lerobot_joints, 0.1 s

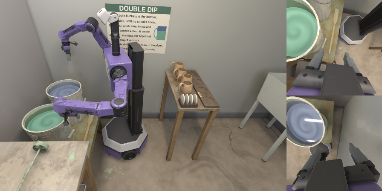R joints 158 -14 -35 108 47 -74 -21, 438 -391 972, 0 0 -100, 0 -100 0, 94. L joints 76 82 100 109 84 99 69, 424 313 838, -12 -44 -89, -97 26 0, 67. Torso joints 637. Base. Camera 255 1198 1629, -29 -75 -60, -95 32 5
{"right_j1.pos": 158.1, "right_j2.pos": -14.1, "right_j3.pos": -34.7, "right_j4.pos": 108.3, "right_j5.pos": 47.4, "right_j6.pos": -74.5, "right_j7.pos": -21.5, "right_grip.pos": 100, "left_j1.pos": 76.2, "left_j2.pos": 82.3, "left_j3.pos": 100.2, "left_j4.pos": 109.3, "left_j5.pos": 83.6, "left_j6.pos": 98.7, "left_j7.pos": 69.4, "left_grip.pos": 71, "t1.pos": 636.9, "forward.pos": 0.0, "left.pos": 0.0, "turn_left.pos": 0.0}

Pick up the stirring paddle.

{"right_j1.pos": 158.0, "right_j2.pos": -14.1, "right_j3.pos": -34.7, "right_j4.pos": 108.2, "right_j5.pos": 47.4, "right_j6.pos": -74.5, "right_j7.pos": -21.4, "right_grip.pos": 100, "left_j1.pos": 72.4, "left_j2.pos": 81.1, "left_j3.pos": 96.8, "left_j4.pos": 107.8, "left_j5.pos": 84.5, "left_j6.pos": 91.0, "left_j7.pos": 69.6, "left_grip.pos": 48, "t1.pos": 636.8, "forward.pos": 0.0, "left.pos": 0.0, "turn_left.pos": 0.0}
